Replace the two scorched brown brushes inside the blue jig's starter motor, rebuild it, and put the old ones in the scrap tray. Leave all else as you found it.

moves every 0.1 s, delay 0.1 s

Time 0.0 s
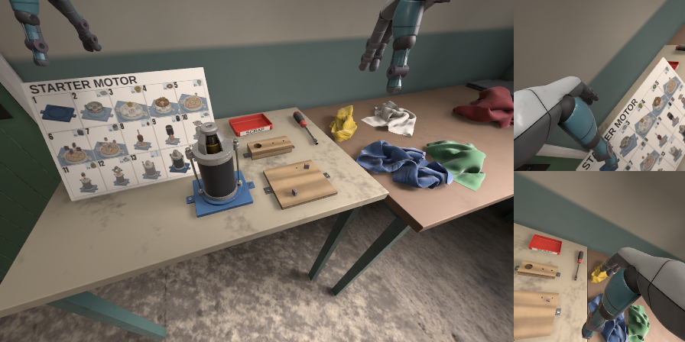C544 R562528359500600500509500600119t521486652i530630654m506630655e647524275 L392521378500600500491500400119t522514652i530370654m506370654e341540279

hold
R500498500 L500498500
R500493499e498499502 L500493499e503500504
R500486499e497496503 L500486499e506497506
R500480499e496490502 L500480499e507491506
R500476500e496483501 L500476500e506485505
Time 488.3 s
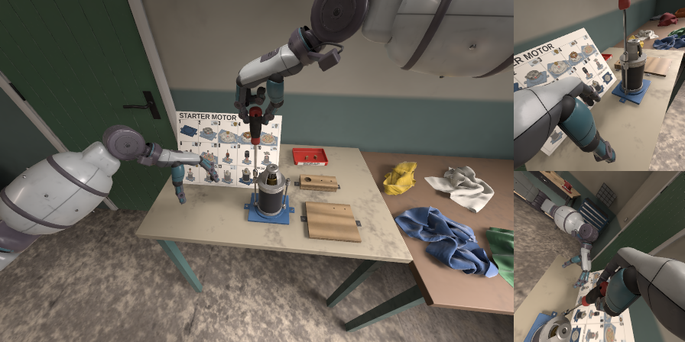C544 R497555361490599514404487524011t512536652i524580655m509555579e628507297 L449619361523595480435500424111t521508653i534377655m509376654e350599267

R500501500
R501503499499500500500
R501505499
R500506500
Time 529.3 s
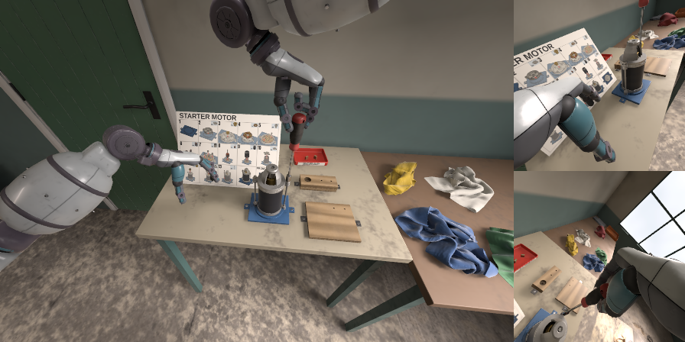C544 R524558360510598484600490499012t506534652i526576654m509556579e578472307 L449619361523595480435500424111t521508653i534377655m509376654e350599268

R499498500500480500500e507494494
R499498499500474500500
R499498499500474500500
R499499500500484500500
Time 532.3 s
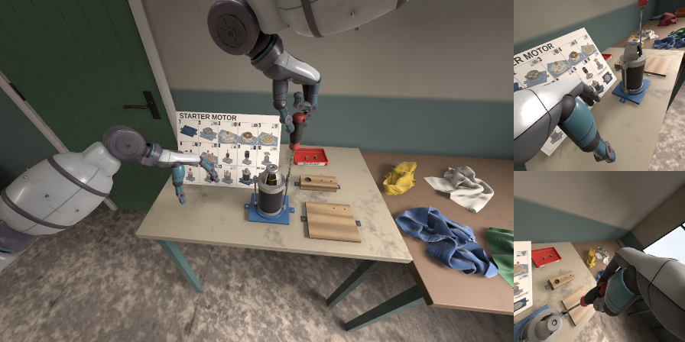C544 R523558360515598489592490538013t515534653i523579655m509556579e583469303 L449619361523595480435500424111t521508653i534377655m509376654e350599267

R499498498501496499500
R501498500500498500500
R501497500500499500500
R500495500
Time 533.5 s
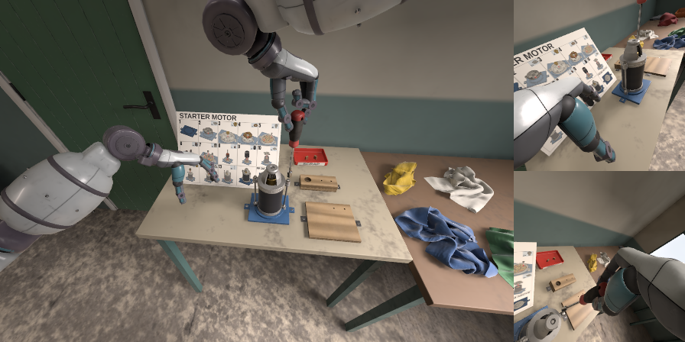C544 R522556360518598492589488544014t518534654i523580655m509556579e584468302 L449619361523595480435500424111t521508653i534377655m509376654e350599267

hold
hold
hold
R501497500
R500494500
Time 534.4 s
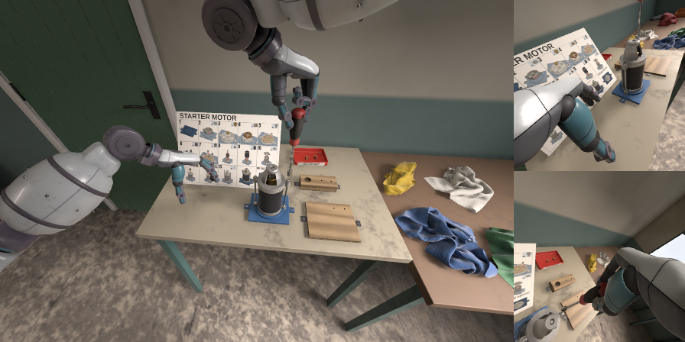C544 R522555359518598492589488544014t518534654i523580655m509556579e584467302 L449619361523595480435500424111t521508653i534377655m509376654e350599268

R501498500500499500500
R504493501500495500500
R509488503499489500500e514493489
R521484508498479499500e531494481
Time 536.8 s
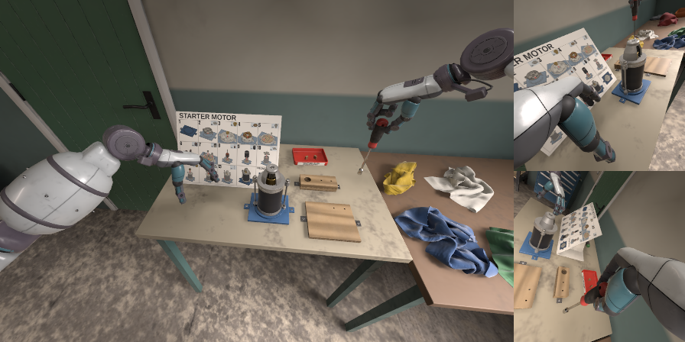C544 R597576387501599514417493555013t515534653i523580655m509556579e657522263 L449619361523595480435500424111t521508653i534377655m509376654e350599268

R522533521479485506500e464514560
R520529520480487505500
R516523515484489504500
R511517510488491502500
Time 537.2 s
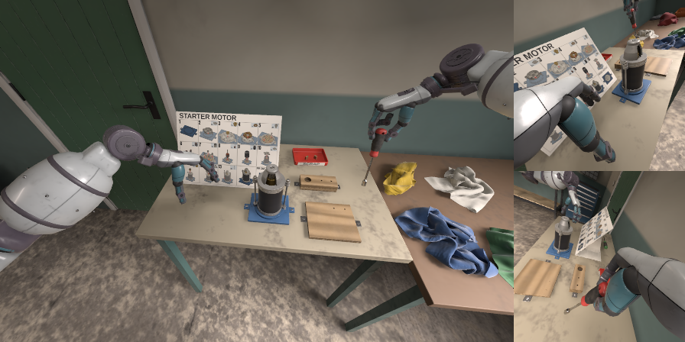C544 R606591395491598482407498536013t515534653i523580655m509556579e639531291 L449619361523595480434500424111t521508653i534377655m509376654e350599267

R506509505493495500500
hold
hold
hold
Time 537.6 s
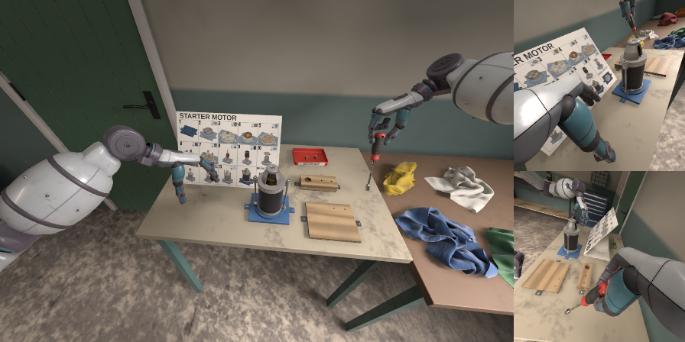C544 R608594396491596474405499530013t514534653i523580655m509556579e634534297 L449619361523595480434500424111t521508653i534377655m509376654e350599267

R501503501t505525493i504476492
R501509504501500499500t505521495i503480494
R502516510503500499500t505518496i503483495
R503520517506500498500t505516497i503485496
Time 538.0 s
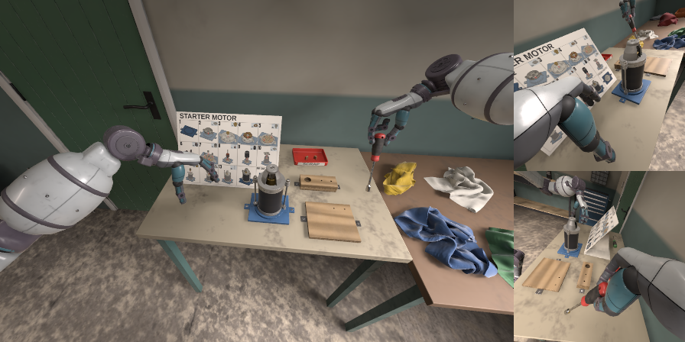C544 R609597397492596475405500530013t515534653i523580655m509556579e633535298 L449619361523595480435500424111t521508653i534377655m509376654e350599267

R505523524509500497500t503515497i502487496e488508513
R506525529511500496500t503514497i502488497
R507527532513500495500t503513497i501489497
R507531532514500495500t503512497
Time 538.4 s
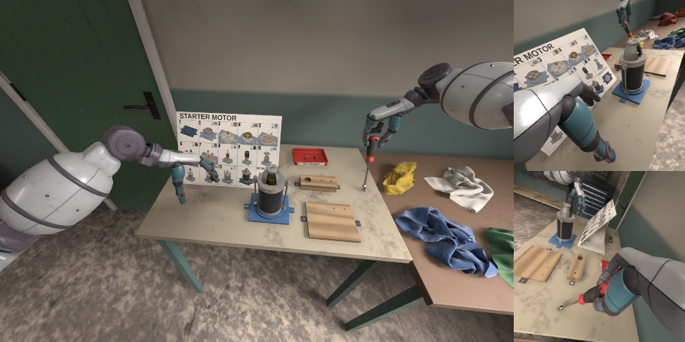C544 R610604407495599485405500530014t516534653i524580655m509556579e628538302 L449619361523595480434500424111t521508653i534377655m509376654e350599268

R507533530515500495500i501490497
R507535527515500495500t502511498
R506537523514499495500e497517500
R504537519514499495500e501516498
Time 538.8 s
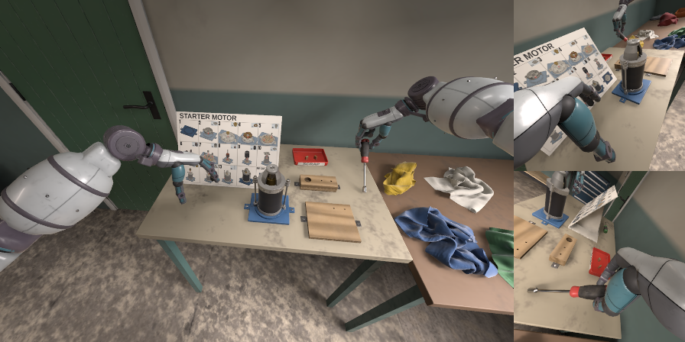C544 R613619421502600506405500530014t516534653i524581655m509556579e623548306 L449619361523595480435500424111t521508653i534377655m509376654e350599268

R503536515513500496500e505516492
R503533511512500497500e507516490
R503530506510500497500
R502527503509500497500
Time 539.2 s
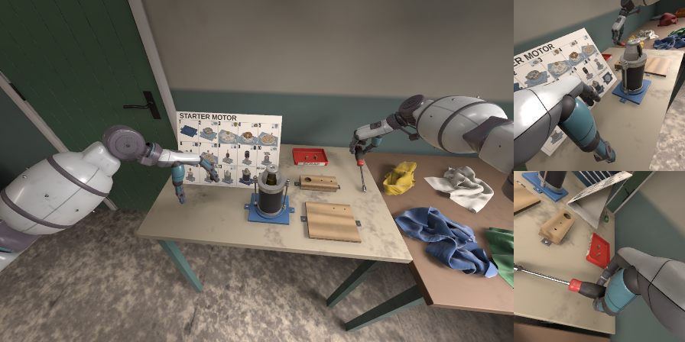C544 R615632427506598520405500530014t516534653i524581655m509556579e624553305 L449619361523595480435500424111t521508653i534377655m509376654e350599267

R501520503508500498500
R499518501506500499500
R500512501504500499500
R500508500503500499500
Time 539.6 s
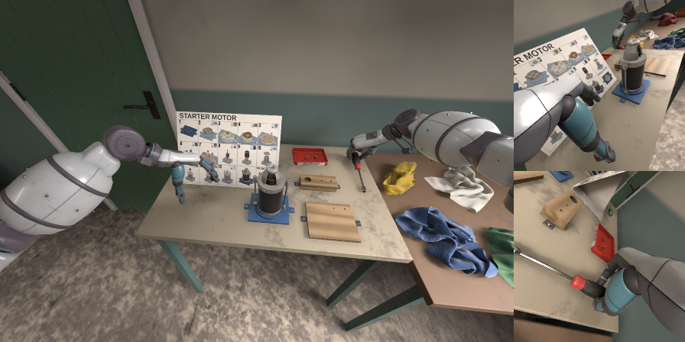C544 R615641429510595531405500530014t516534653i524580655m509556579e627559302 L449619361523595480435500424111t521508653i534377655m509376654e350599267

R500503500t502510498i501491498
R500501500
hold
hold
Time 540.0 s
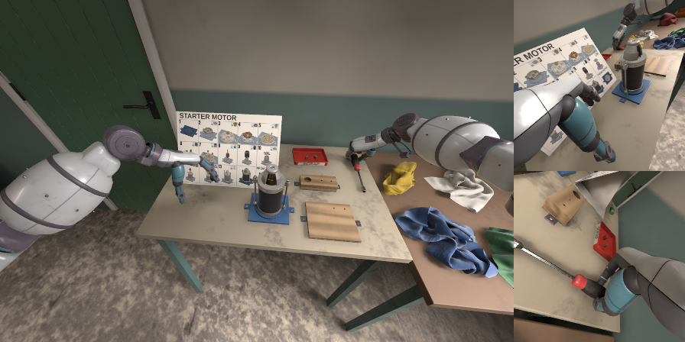C544 R615643429510594532405500530014t516534653i524581655m509556579e627559301 L449619361523595480435500424111t521508653i534377655m509376654e350599267

hold
Rt502508498i501493498
Rt500503500i500498500
Rt500499500i500501500
hold
Rt500499500i500501500
Rt500499500
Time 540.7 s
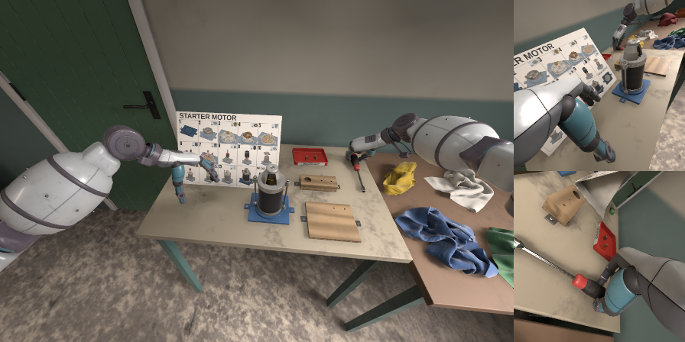C544 R615643429510594533405500530017t516532653i524582655m509556579e627559301 L449619361523595480435500424111t521508653i534377655m509376654e350599267

Rt500497500i499503500
Rt502494500i499506500m500499504
Rt504492500i499509500m500500507
Rt505493500i499508500m500500507
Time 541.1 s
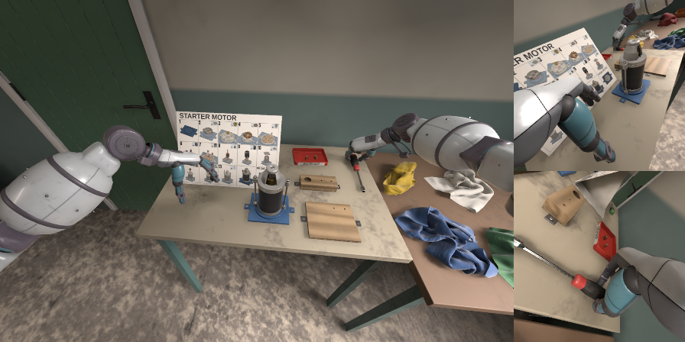C544 R615643429510594533405500530023t516528654i523587655m509555581e627559301 L449619361523595480435500424111t521508653i534377655m509376654e350599267

Rm499500507
Rm499499506
Rm500499506
Rt501500500m500500502
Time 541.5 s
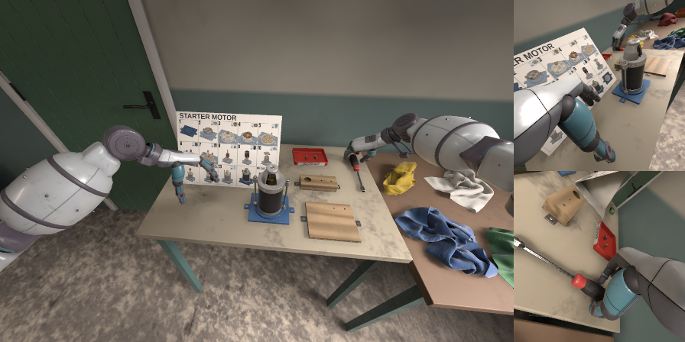C544 R615643429510594533405500530031t521523654i522593655m508555589e627559301 L449619361523595480435500424111t521508653i534377655m509376654e350599267

Rm500500502
R500496500
R500490500
R500480499e506486497
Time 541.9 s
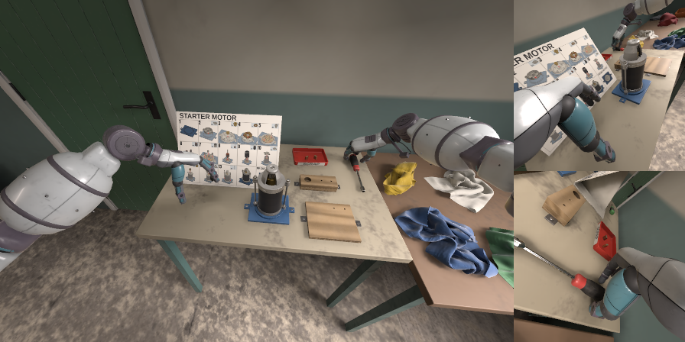C544 R615642429510594533405500530031t521523653i522594655m508554593e628558301 L449619361523595480435500424111t521508653i534377655m509376654e350599267

R500472498e509481495
R499462495t500496500i499504500e514476491
R498459490t500493500i499507500e519474485
R497453487t500490500i499510500e521471483
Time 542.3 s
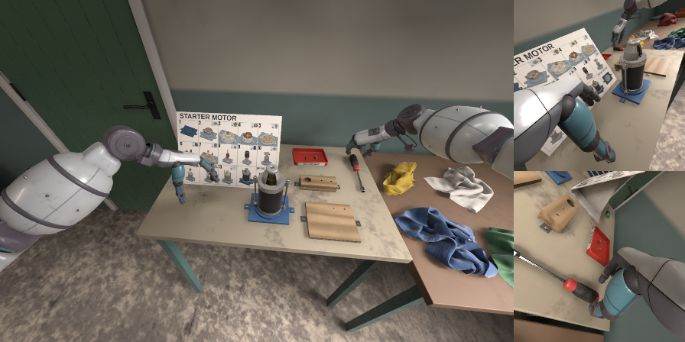C544 R615632428511594533405500530032t521522653i522594655m508554593e631552299 L449619361523595480434500424111t521508653i534377655m509376654e350599267

R498455485t500489500i500511500e520474481
R498464488t500491500e514480486
R498478492i500504499e508487491
R498490497
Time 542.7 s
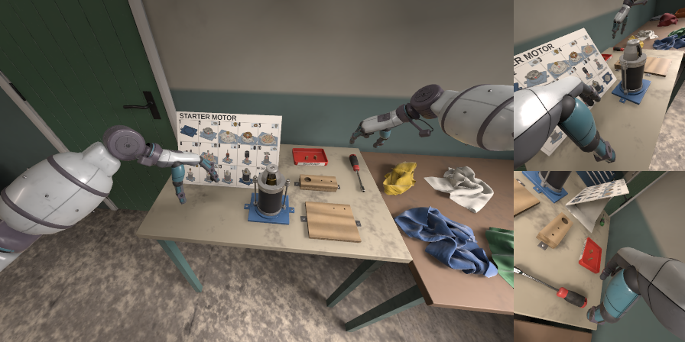C544 R614613422511594533405500530051t521509654i521607655m508555593e640541291 L449619361523595480434500424111t521508653i534377655m509376654e350599268

hold
hold
hold
hold
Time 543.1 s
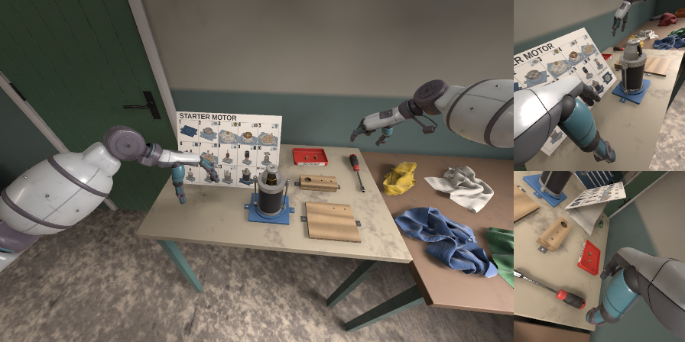C544 R613612422510594533405500530053t521508654i521608654m508555593e640540291 L449619361523595480435500424111t521508653i534377655m509376654e350599267

hold
hold
hold
hold
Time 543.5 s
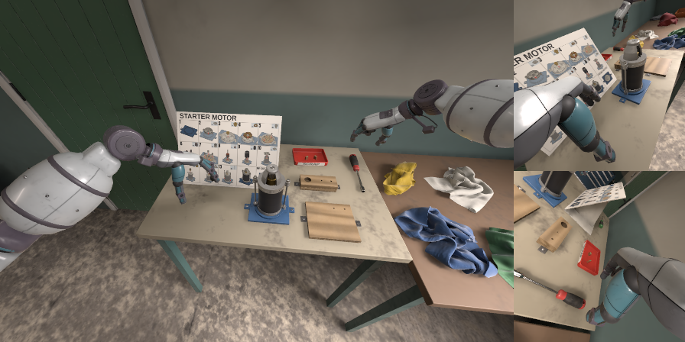C544 R614612422510594533405500530053t521508654i521608654m508555593e640540291 L449619361523595480435500424111t521508653i534377655m509376654e350599267

hold
hold
hold
hold
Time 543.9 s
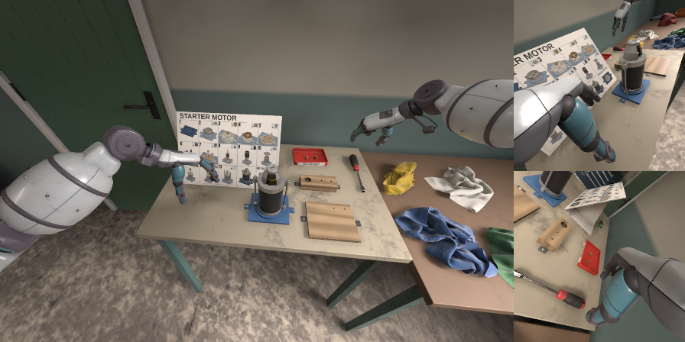C544 R614612422510594533405500530053t521508654i521608654m508555593e640540291 L449619361523595480434500424111t521508653i534377655m509376654e350599268

done
